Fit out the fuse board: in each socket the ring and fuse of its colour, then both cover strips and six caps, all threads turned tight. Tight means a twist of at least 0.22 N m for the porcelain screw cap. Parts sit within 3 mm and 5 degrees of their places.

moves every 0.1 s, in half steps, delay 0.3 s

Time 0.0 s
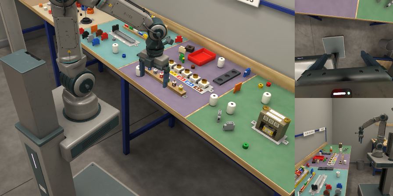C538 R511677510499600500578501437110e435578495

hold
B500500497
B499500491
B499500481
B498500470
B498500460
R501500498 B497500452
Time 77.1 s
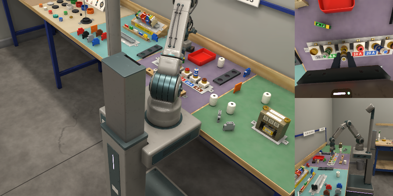C538 R551718623500600500565500424020e541602557

R500502500
R502504499
R502508499
R502510499
R500512500
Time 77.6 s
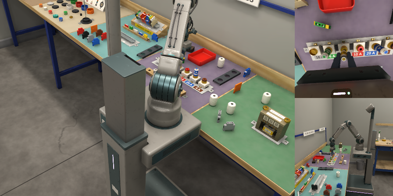C538 R552719622500600500565500424020e541602557

R500512500
R500510500
R500510500
R501510498
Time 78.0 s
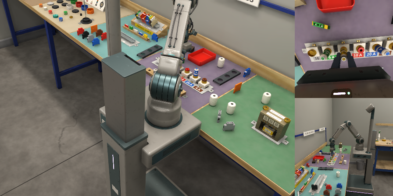C538 R552721622500600499565500424020e542603559

R501512498
hold
R500504500
hold
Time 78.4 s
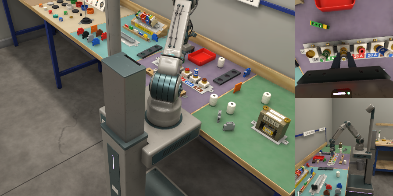C538 R552723622500600500565500424020e542604560

hold
R500500500
hold
hold
hold
R500500500500500500518
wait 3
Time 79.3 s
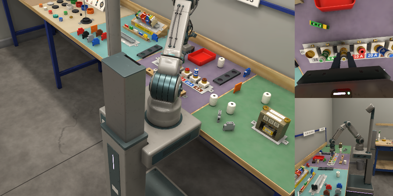C538 R552723622500600500565500424020e542604560

R500496500
R500474500
R497452495
R476442474
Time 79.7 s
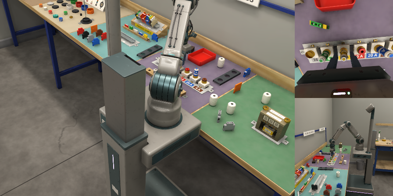C538 R552723622500600500565499424038e542604560

R449450452
R425468433
R416486422
R420500423
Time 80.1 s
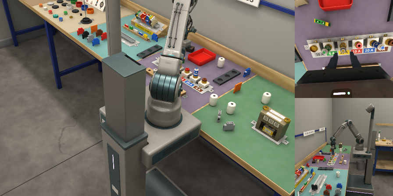C538 R545712616500600500565500424038e538597552

R430510432
R449520452
R469528470
R485530487
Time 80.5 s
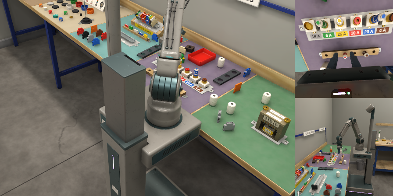C538 R528712600501600500565500424038e530589542

R495526496
R500514500
hold
hold
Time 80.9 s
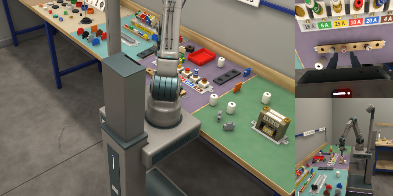C538 R526718598500600500565499424038e528590543

hold
R500524500
R501546498
R500552500
R500542500
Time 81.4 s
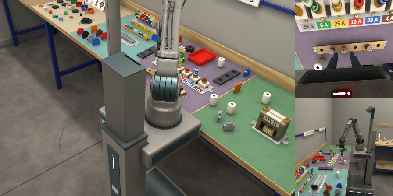C538 R526719598500600500565500424038e528591545

R501532498
R500524500
R500512500
hold
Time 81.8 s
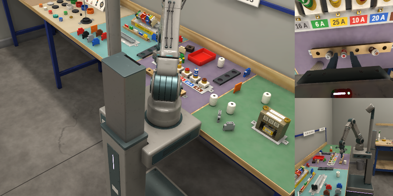C538 R526729597500600499565499424038e528596552

hold
hold
R500500500500500500462
hold
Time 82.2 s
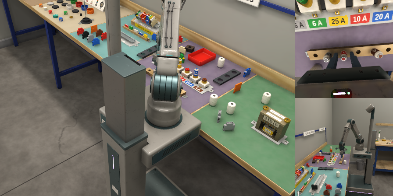C538 R526731597500600500565500424038e528597553

hold
hold
R500496500
R502472501
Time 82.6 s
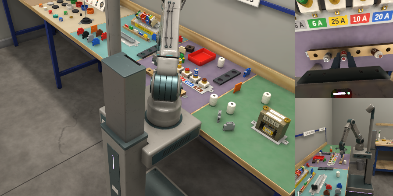C538 R526731597500600500565500424020e528597553

R502444501
R508414502
R519400505
R551410519
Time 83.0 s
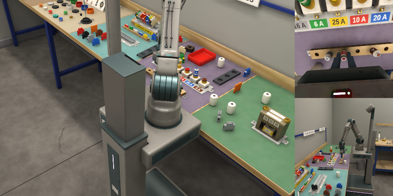C538 R526725598500600500565500424020e528594549

R585434528
R607466539
R615492541
R606518536
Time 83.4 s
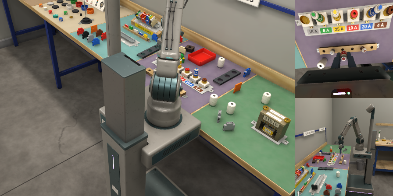C538 R536707601500600500565500424020e532588538

R591536530
R559544521501500498500
R530546511
R510538503
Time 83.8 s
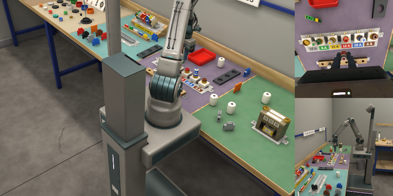C538 R560710610500600499565500424020e542593545

R502528501
R500516500
hold
hold
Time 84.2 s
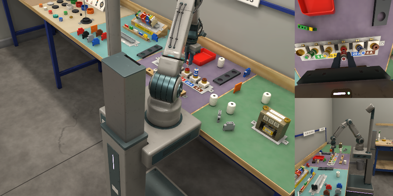C538 R562717610500600499565499424020e545598550

R499498498
hold
R498502499
R498506499
R500510500
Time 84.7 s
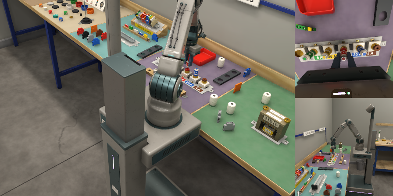C538 R562718610500600499565499424020e545598551

R501510498
R500510500
R500512500
R500512500
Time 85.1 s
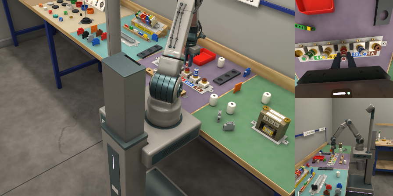C538 R562720610500600499565499424020e545598552

R501512498
R500510500
R500508500
hold
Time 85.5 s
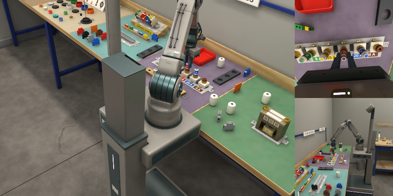C538 R562722610500600499565499424020e546600553

hold
R500500500
hold
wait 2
R500500500500500500518
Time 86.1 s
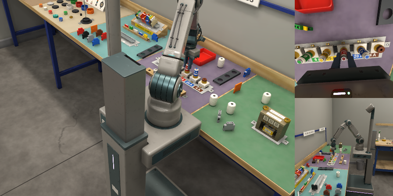C538 R562723610500600499565499424020e546600553

hold
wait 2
R500492500
R500470500
R494448490
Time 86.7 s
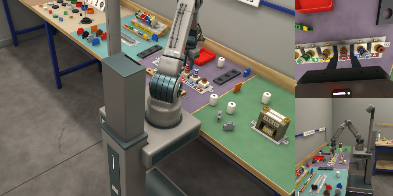C538 R562723610500600499565499424038e546600553

R477442462
R458452434
R442474411
R435492400
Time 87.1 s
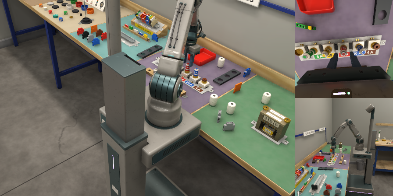C538 R559713605501600500565499424038e543594547

R437504405
R448512419
R464522444
R478528467
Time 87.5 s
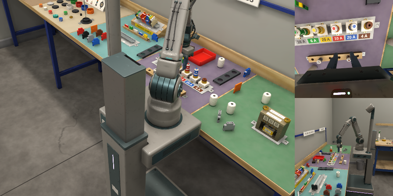C538 R547711587501600500565500424038e535585532

R490528485
R497524495
hold
R500504500
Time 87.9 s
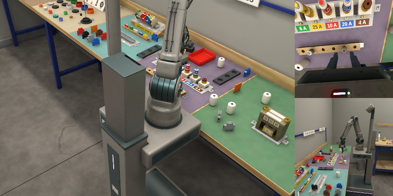C538 R542717579501600500565499424038e534585531

hold
hold
R502524501
R502546499
R500552500
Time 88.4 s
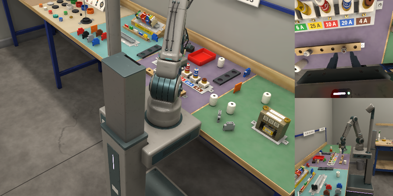C538 R542718579500600499565499424038e534585533

R500542500
R500532500
R500524500
R500512500
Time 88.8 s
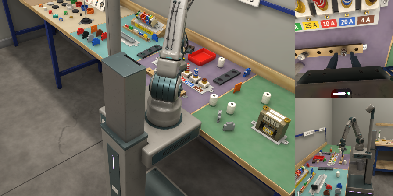C538 R542728579500600499565499424038e536590542

hold
hold
R500500500500500500462
hold
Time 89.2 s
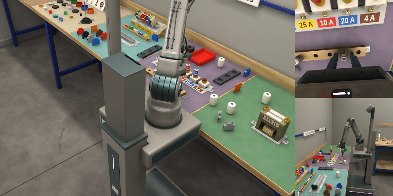C538 R542731579500600499565499424038e536592545

hold
hold
R500484500
R500456500
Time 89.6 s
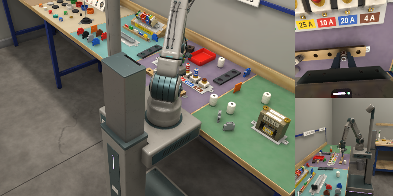C538 R542731579500600499565499424020e536592545

R504424499
R514400502
R541402508
R579424514
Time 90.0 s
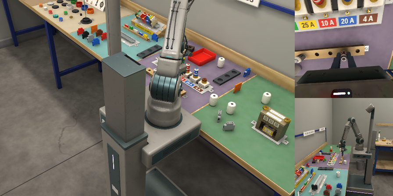C538 R542725579501600499565499424020e535587536

R610454521
R626482523
R625506521
R613526520501500498500
